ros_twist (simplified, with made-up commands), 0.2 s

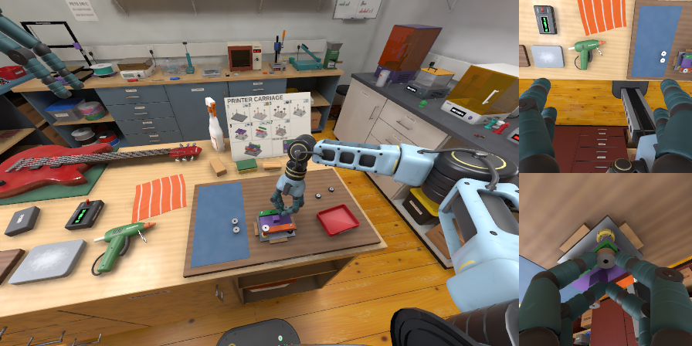R 436 -151 952, -22 19 -96, -67 -74 0, 15, tips 19 -15 131, 19 16 131, -19 6 127, -19 -6 127. L 476 304 1351, 0 0 -100, 0 -100 0, 112, tips 19 66 131, 19 -66 131, -19 -66 131, -19 66 131. Base. Head -10 45. Camera 134 -14 1448, 69 -12 -71, -17 -98 0

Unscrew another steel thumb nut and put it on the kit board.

right_twist: {linear: {x: -0.009, y: -0.034, z: -0.002}, angular: {x: 0.01, y: 0.00, z: 2.15}}
right_gripper: {position: 0.000}
right_thumb: {thumb_x: 0.000, thumb_y: 0.000, thumb_z: 0.000}
right_index: {index_x: 0.000, index_y: 0.000, index_z: 0.000}
right_middle: {middle_x: 0.000, middle_y: 0.000, middle_z: 0.000}
right_ring: {ring_x: 0.000, ring_y: 0.000, ring_z: 0.000}
left_twist: {linear: {x: 0.000, y: 0.000, z: 0.000}, angular: {x: 0.00, y: 0.00, z: 0.00}}
left_gripper: {position: 0.112}
left_thumb: {thumb_x: 0.000, thumb_y: 0.000, thumb_z: 0.000}
left_index: {index_x: 0.000, index_y: 0.000, index_z: 0.000}
left_middle: {middle_x: 0.000, middle_y: 0.000, middle_z: 0.000}
left_ring: {ring_x: 0.000, ring_y: 0.000, ring_z: 0.000}
cmd_vel: {linear: {x: 0.000, y: 0.000}, angular: {z: 0.00}}
head: {pan: 0.00, tilt: 0.00}
